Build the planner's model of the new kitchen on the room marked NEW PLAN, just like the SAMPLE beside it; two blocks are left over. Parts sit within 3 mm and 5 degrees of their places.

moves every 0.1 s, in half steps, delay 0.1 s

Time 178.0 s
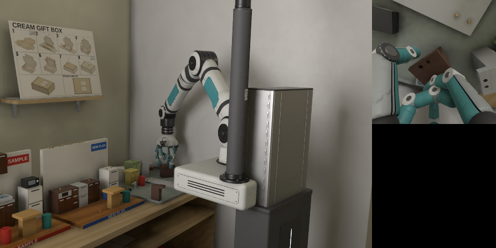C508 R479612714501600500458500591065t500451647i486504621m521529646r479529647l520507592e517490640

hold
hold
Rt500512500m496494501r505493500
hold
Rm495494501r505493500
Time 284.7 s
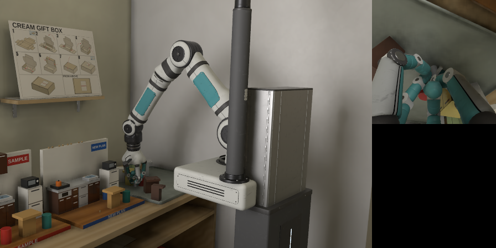C508 R446618665503599514460489591023t500477633i487504621m509512651r512483593l490496648e501481615

R506454499499488502500
R516458501499484502500
R537466504496474502500
R562476510495464504500
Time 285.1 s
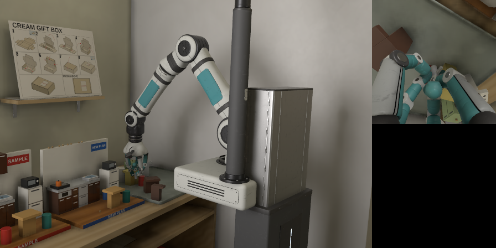C508 R450609665499599512448489585023t500477633i487504621m509512651r512483593l490496648e507476612

R579488514497458505500
R587498516499452506500
R585506518500450504500
R578514518501454506500
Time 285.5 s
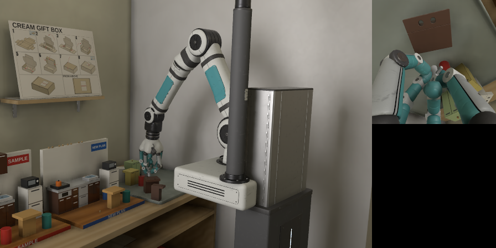C508 R465608668492599510426488566023t500477633i487504621m509512651r512483593l490496648e516471612

R570520515501460506500
R560522514502468504500
R548522511501474503500
R537522509501480503500
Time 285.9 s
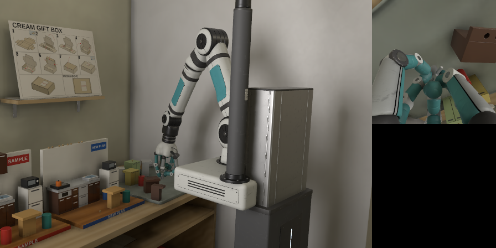C508 R480613671486599507411484542023t500477633i487504621m509512651r512483593l490496648e523471616

R529522506502486501500
R520524505
R512520503500498500500
hold
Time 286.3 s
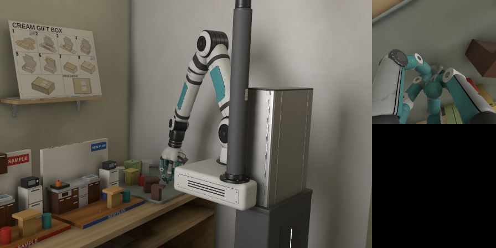C508 R484618673485599507408483536023t500477633i487504621m509512651r512483593l490496648e523472619

R503500499
hold
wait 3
R499500497
hold
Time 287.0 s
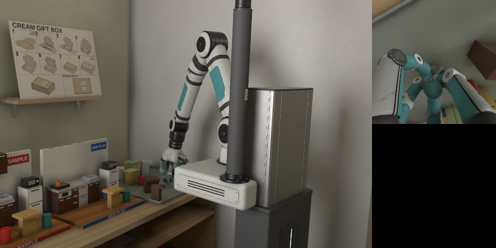C508 R484619673485599506408483536023t500477633i487504621m509512651r512483593l490496648e523472620

hold
hold
hold
R504504500498488503500
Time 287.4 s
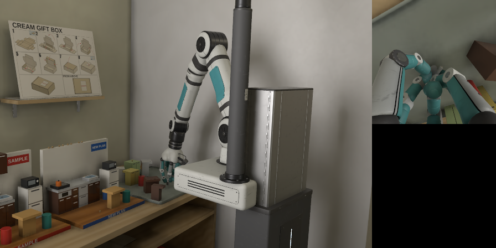C508 R484619673485599506408483536023t500477633i487504621m509512651r512483593l490496648e523473620

R504510500497478505500
R503510502498482503500
R503506502499490502500
R503504499499496502500
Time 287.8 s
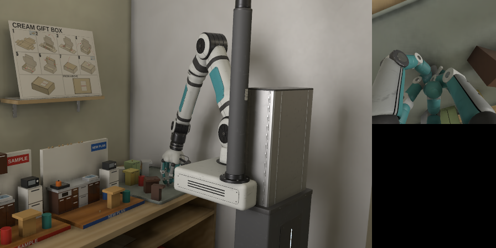C508 R484621673482598503405482526023t500477633i487504621m509512651r512483593l490496648e523474622

R504502498
hold
hold
hold
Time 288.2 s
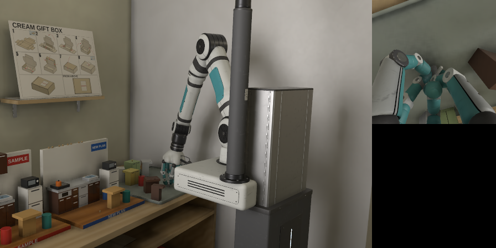C508 R484622673481598502405481524023t500477633i487504621m509512651r512483593l490496648e523474623

Rm503505501l495499501
hold
Rl495499501
Rm503504500l495498500
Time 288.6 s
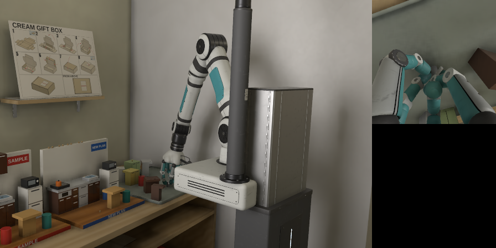C508 R484622673481598502405481524026t500477633i487504621m511516652r512483593l486495649e523474623

Rm503504500l495498500
Rm503504500l495498500
Rm503504500l497499499
Rm503504500l500500499
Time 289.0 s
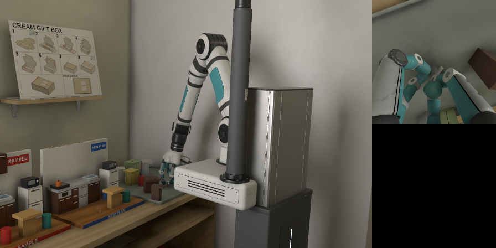C508 R484622673481598502405481524029t500477633i487504621m514519651r512483593l482494649e523474623

Rl501501498
Rm501502499
Rm500500499
Rm499499499
R501496498m499498498
R501484498
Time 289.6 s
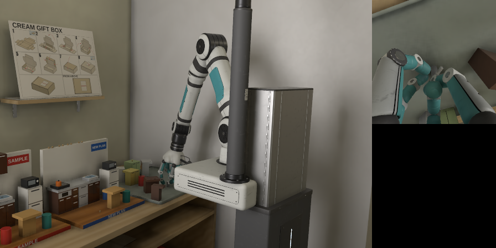C508 R484622673481598502405481524031t500477633i487504621m516522650r512483593l483494647e523474623

R499472497502502501500m499498498
R500470496507510507500m498498498
R500474496511520512500
R500482496515526514500
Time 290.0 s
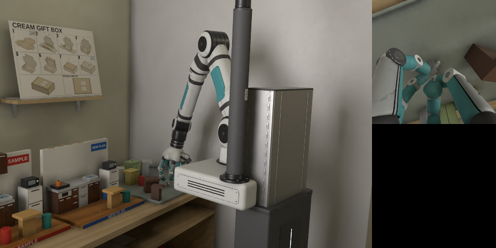C508 R484616672478597507407477529029t500477633i487504621m514519648r512483593l482494647e526470617

R500488496516528512500
R500490496518528509500
R502488497522530507500
R501486494525534501500
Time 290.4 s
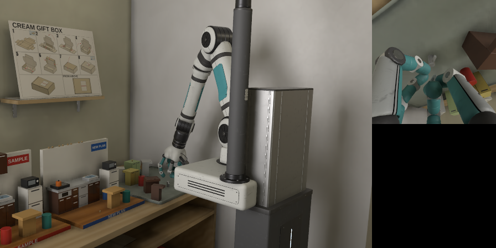C508 R484614672474593524417466544028t500477633i487504621m513518647r512483593l482494647e527468611

R499486494525534497500
R497488493521530492500
R499496494516522489500
R500510496510514492500
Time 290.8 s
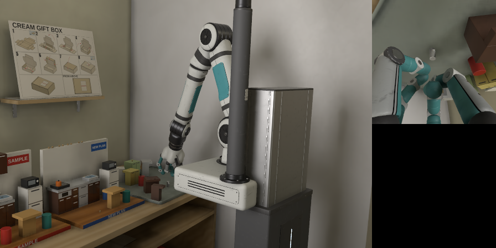C508 R483611671486588545427460555028t500477633i487504621m513518647r512483593l482494647e524467606

R501518498
R500512500
hold
hold
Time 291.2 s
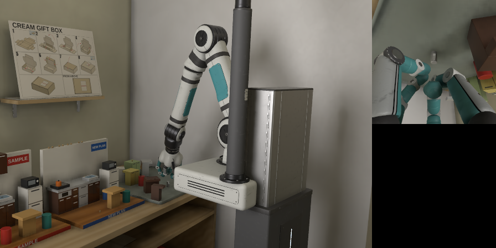C508 R483614671490587548428460557028t500477633i487504621m513518647r512483593l482494647e521468608

R503500499
hold
R503502499498500499500
R503514499498502499500
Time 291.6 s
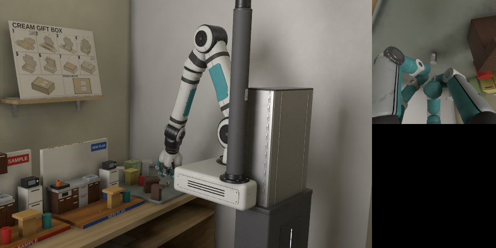C508 R483614671490587548428460557028t500477633i487504621m513518647r512483593l482494647e521468608

R503524502498504499500
R503526502
R502522501500502500500
R500518500
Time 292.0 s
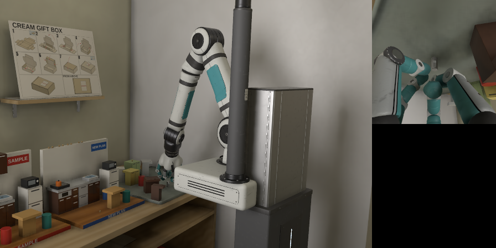C508 R484619671492588547429462559028t500477633i487504621m513518647r512483593l482494647e518471612

R501512498
R503508499
R503506499
hold
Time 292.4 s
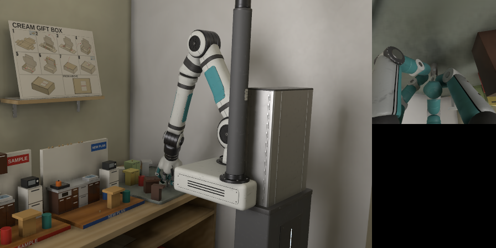C508 R483622672492588547429461559028t500477633i487504621m513518647r512483593l482494647e515473614

hold
R503498499m498498500l504501500
Rm497496500l505502500
Rm497495500
Rm497495500l505502500
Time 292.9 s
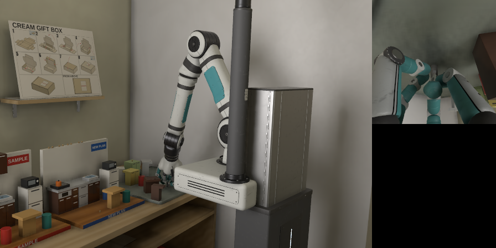C508 R483622672492588547429461559027t500477633i487504621m512517647r512483593l485495647e515473614

Rm497495500l505501499
Rm497496500l505501499
Rm497496500l505501499
Rm496496500l505502499
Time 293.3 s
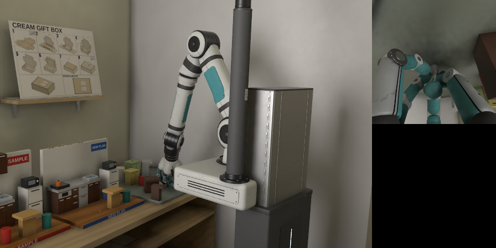C508 R483622672492588547429461559024t500477633i487504621m509513648r512483593l489496647e515473614

Rl505502499
Rm496496499l505503499
Rm495494497l507504497
Rl509505495
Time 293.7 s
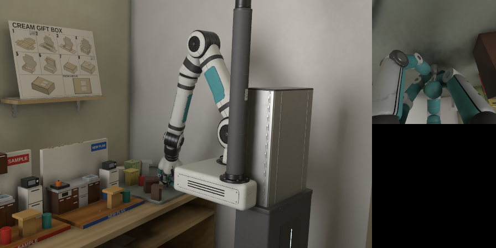C508 R484622671492588547429461559023t500477633i487504621m509512650r512483593l489496649e515473614

R502498501
R502486501
R501470498
R495460492502496504500
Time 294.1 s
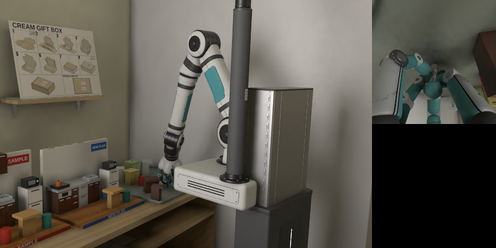C508 R483621672492588547429461559023t500477633i487504621m509512650r512483593l490496648e516472614

R485456486504494509500
R472452480504490512500
R464448475503486514500
R453440466501482517500
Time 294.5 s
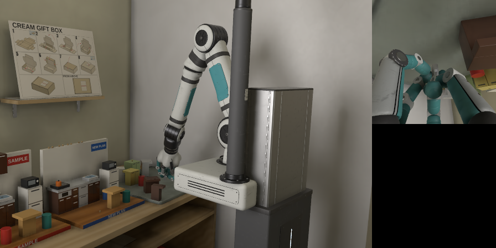C508 R480612669485586549429456555023t500477633i487504621m510512650r512483593l490496648e522467606

R443436460500478519500
R431434455499474521500
R423436450497472520500
R421442449496472514500
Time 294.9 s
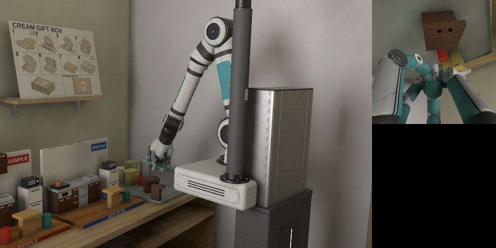C508 R466599661466582546428446543023t500477633i487504621m510512650r512483593l490496648e531463595

R422450451495472508500
R432458458495474504500
R451468469497480501500
R464476475500486500500
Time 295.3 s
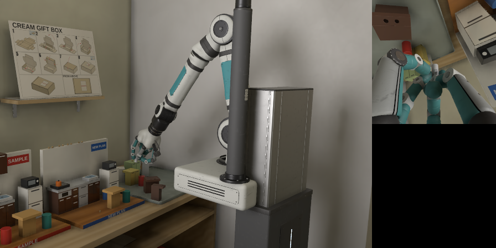C508 R450589650452581535424442530023t500477633i487504621m510512650r512483593l490496648e535461590

R467482477499490497500
R467482477499490497500
R470484477499490497500
R465482473502490497500
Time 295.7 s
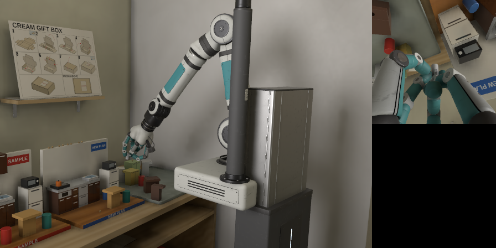C508 R441585645449581529421443522023t500477633i487504621m510511650r512483593l490496648e534461589

R450482462503484495500
R440482453504480493500
R432486446505480492500
R426492437507478488500
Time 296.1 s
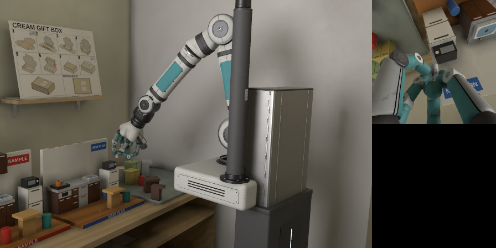C508 R431582637450583525417446512023t500477633i487504621m510511650r512483593l490496648e531462589

R422502435509478489500
R430514442509482489500
R443522455508486491500
R456528465507490493500
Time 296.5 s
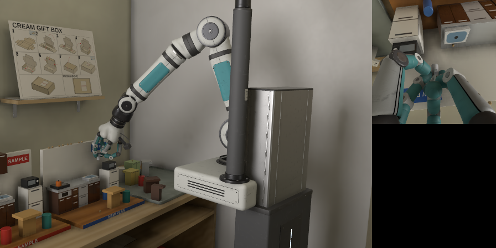C508 R413583623455586524411454495023t500477633i487504621m510512650r512483593l490496648e517465588

R466530474507492493500
R475528480506494494500
R482526484503496495500
R491526492500498496500
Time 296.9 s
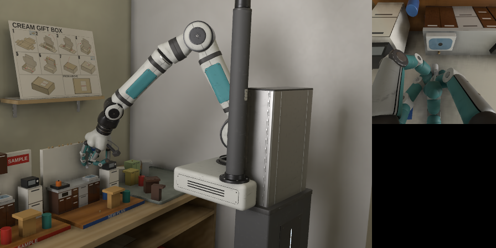C508 R406589618458587526409459488023t500477633i487504621m510511650r512483593l490496648e510468588

R497520498
R503510499
hold
hold
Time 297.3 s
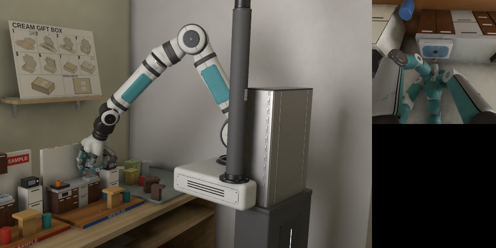C508 R405594617459588525409461487023t500477633i487504621m510511650r512483592l490496648e505471588

hold
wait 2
R503496502
hold
hold
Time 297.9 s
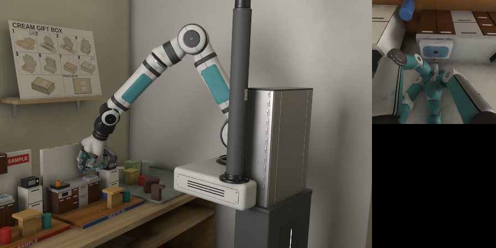C508 R405594617459588525409461487023t500477633i487504621m510511650r512483593l490496648e506471588

hold
hold
R502502501501500503500
R502508501500500504500
R502508501500498504500
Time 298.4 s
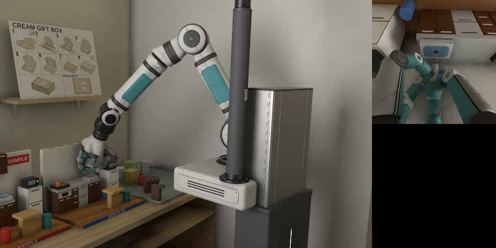C508 R405594617458587525409460487023t500477633i487504621m510511650r512483593l490496648e505471589

R503506499
R503506499
R503508499
R502508501
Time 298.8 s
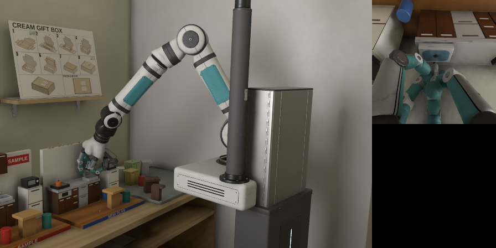C508 R405596617457587525410459487023t500477633i487504621m510512650r512483593l490496648e504471589

R503506499
R503502499
hold
hold
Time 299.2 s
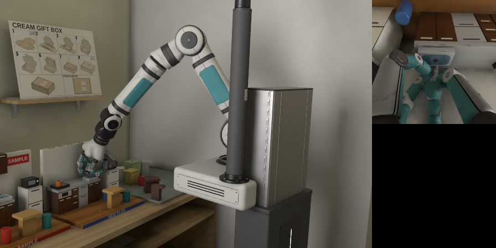C508 R405598617457587525410459487023t500477633i487504621m510512650r512483592l490496648e503472589

Rm503505501l495498501
hold
hold
Rm503505500l495499500
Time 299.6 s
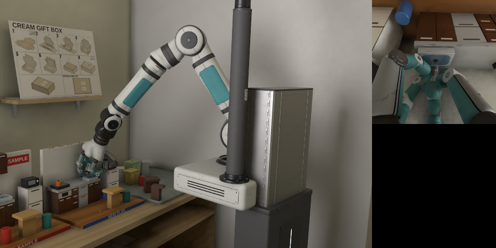C508 R405598617457587525410459487026t500477633i487504621m512515651r512483592l487495649e503472589

Rm503505500l495499500
Rl495499500
Rm502504500l497499499
Rm501502499l499500499
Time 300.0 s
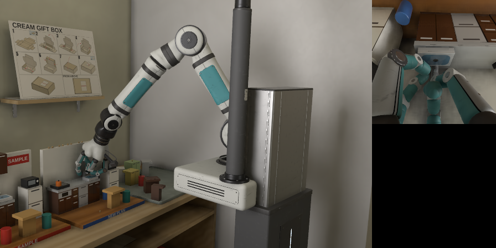C508 R405598617457587525410459487029t500477633i487504621m514519651r512483593l483494649e503472589

Rl501500498
Rm500500499
Rm499499498
Rm499498498
Rm499498498
R504494500500498500500m499498498
